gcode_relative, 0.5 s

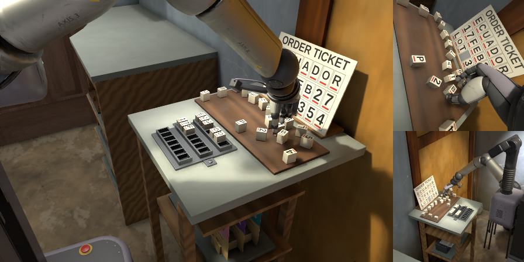R 603 -180 858, 0 0 -100, 80 61 0, 22, tips 12 15 105, 13 63 105, 5 37 62, -8 33 55. Base. Camera 210 -701 1261, 28 78 -55, 93 -36 -2

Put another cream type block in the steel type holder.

G91 G1 X4.8 Y-2.8 Z-1.7 A0.1 B0.0 C-3.3 S22.4
